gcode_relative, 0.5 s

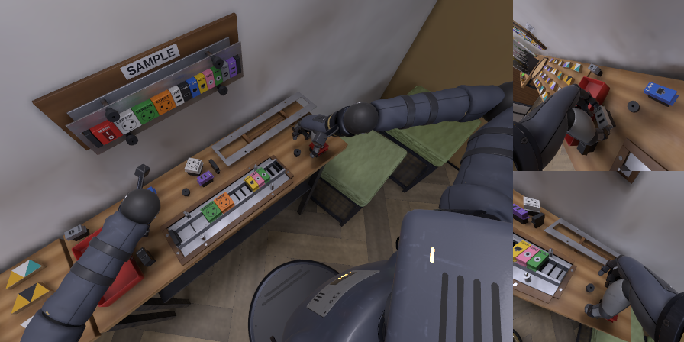R 468 -213 99, -1 12 -99, 100 6 0, 44, tips 15 6 124, 15 87 125, 6 44 74, -10 40 65, -22 39 59. L 514 333 59, 0 0 -100, -43 -91 0, 25, tips 15 -18 124, 15 -72 125, 6 -44 71, -10 -40 64, -21 -39 58. Base. Camera 181 132 711, 41 -25 -88, -54 -84 -2

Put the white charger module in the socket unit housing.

T1 G91 G1 X-2.2 Y-69.6 Z-20.8 A2.7 B-0.1 C-0.9 S44.0
T2 G91 G1 X-13.6 Y-78.2 Z43.1 A0.1 B0.0 C-16.5 S10.0
T2 M100 (thumb) 0.9 -2.4 -1.2
T2 M100 (index) 0.7 2.3 -0.4
T2 M100 (middle) 0.1 -0.1 -4.5
T2 M100 (ring) 0.1 0.1 -4.4
T2 M100 (little) 0.5 -0.1 -3.6
